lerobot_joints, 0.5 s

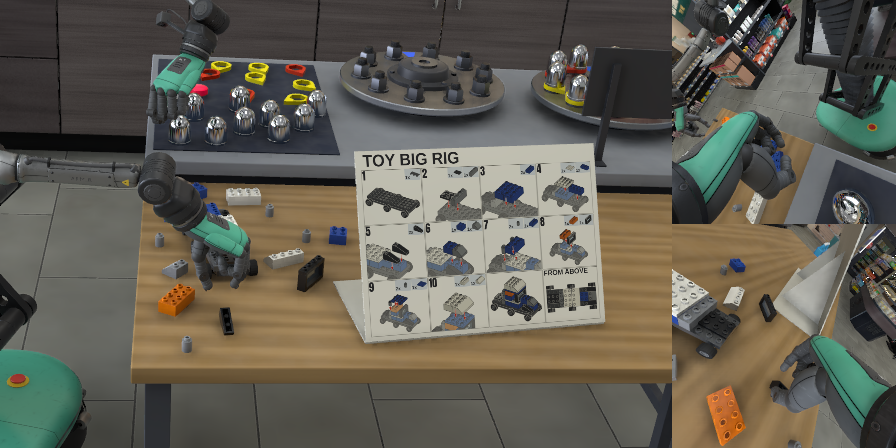R joints 48 35 -39 64 61 -54 -17, 632 -265 65, -1 3 -100, 90 43 0, 15, tips 15 26 124, 15 68 125, 7 43 74, -9 40 66, -22 39 60. L joints 91 61 -107 101 124 -63 -85, 394 191 121, -1 1 -100, 36 93 1, 5, tips 18 -32 106, 18 -61 108, 7 -43 74, -10 -41 66, -22 -39 60. Torso joints 302. Base. Camera 1015 -1747 969, -12 88 -46, 98 18 8
{"right_j1.pos": 48.2, "right_j2.pos": 35.2, "right_j3.pos": -39.1, "right_j4.pos": 63.7, "right_j5.pos": 61.3, "right_j6.pos": -53.9, "right_j7.pos": -16.8, "right_grip.pos": 16, "right_thumb_x.pos": 15.1, "right_thumb_y.pos": 25.8, "right_thumb_z.pos": 124.5, "right_index_x.pos": 15.1, "right_index_y.pos": 68.1, "right_index_z.pos": 125.5, "right_middle_x.pos": 6.6, "right_middle_y.pos": 43.4, "right_middle_z.pos": 74.3, "right_ring_x.pos": -9.4, "right_ring_y.pos": 40.2, "right_ring_z.pos": 66.0, "right_little_x.pos": -21.5, "right_little_y.pos": 38.8, "right_little_z.pos": 59.8, "left_j1.pos": 91.2, "left_j2.pos": 61.1, "left_j3.pos": -107.4, "left_j4.pos": 101.3, "left_j5.pos": 123.6, "left_j6.pos": -63.3, "left_j7.pos": -85.2, "left_grip.pos": 5, "left_thumb_x.pos": 17.8, "left_thumb_y.pos": -32.3, "left_thumb_z.pos": 106.5, "left_index_x.pos": 18.0, "left_index_y.pos": -61.4, "left_index_z.pos": 107.7, "left_middle_x.pos": 6.6, "left_middle_y.pos": -43.4, "left_middle_z.pos": 74.3, "left_ring_x.pos": -9.7, "left_ring_y.pos": -40.7, "left_ring_z.pos": 66.0, "left_little_x.pos": -21.6, "left_little_y.pos": -39.3, "left_little_z.pos": 59.5, "t1.pos": 302.0, "forward.pos": 0.0, "left.pos": 0.0, "turn_left.pos": 0.0}

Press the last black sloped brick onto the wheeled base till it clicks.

{"right_j1.pos": 48.1, "right_j2.pos": 38.8, "right_j3.pos": -42.4, "right_j4.pos": 70.6, "right_j5.pos": 48.2, "right_j6.pos": -52.0, "right_j7.pos": -11.0, "right_grip.pos": 16, "right_thumb_x.pos": 15.3, "right_thumb_y.pos": 26.5, "right_thumb_z.pos": 124.4, "right_index_x.pos": 15.8, "right_index_y.pos": 67.9, "right_index_z.pos": 125.5, "right_middle_x.pos": 6.6, "right_middle_y.pos": 43.5, "right_middle_z.pos": 74.5, "right_ring_x.pos": -9.4, "right_ring_y.pos": 40.2, "right_ring_z.pos": 66.1, "right_little_x.pos": -21.4, "right_little_y.pos": 38.8, "right_little_z.pos": 60.0, "left_j1.pos": 91.2, "left_j2.pos": 61.1, "left_j3.pos": -107.4, "left_j4.pos": 101.3, "left_j5.pos": 123.6, "left_j6.pos": -63.3, "left_j7.pos": -85.2, "left_grip.pos": 5, "left_thumb_x.pos": 17.9, "left_thumb_y.pos": -32.7, "left_thumb_z.pos": 106.5, "left_index_x.pos": 18.0, "left_index_y.pos": -60.8, "left_index_z.pos": 107.5, "left_middle_x.pos": 6.5, "left_middle_y.pos": -43.5, "left_middle_z.pos": 74.1, "left_ring_x.pos": -9.7, "left_ring_y.pos": -40.7, "left_ring_z.pos": 65.3, "left_little_x.pos": -21.5, "left_little_y.pos": -39.4, "left_little_z.pos": 59.6, "t1.pos": 302.0, "forward.pos": 0.0, "left.pos": 0.1, "turn_left.pos": 0.0}
